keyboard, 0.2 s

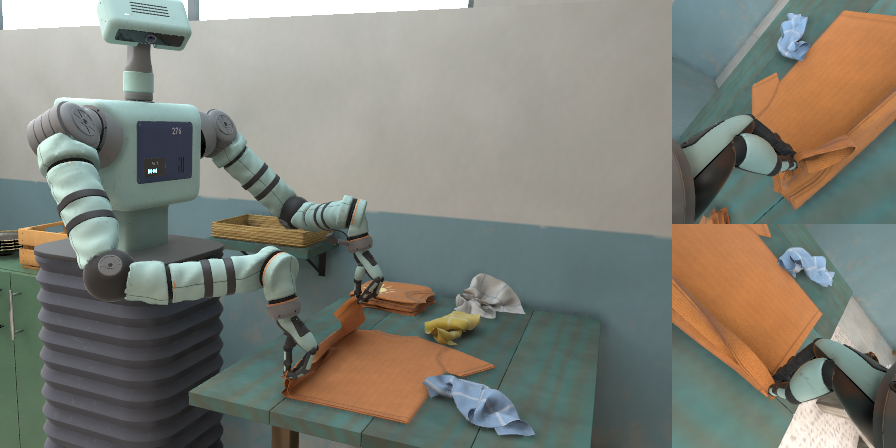R -72 475 1135, -30 94 13, 86 33 -39, 0, tips 13 30 105, 17 42 105, 4 41 104. L 67 410 1419, -31 94 12, -87 -33 37, 0, tips 11 -34 105, 18 -41 105, 3 -41 105. Base. Camera 1324, 0 16 99, 100 -3 0

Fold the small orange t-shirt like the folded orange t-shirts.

R> d4 f1 s2 i1 j2 L> d16 f6 s6 i1 q1 j2
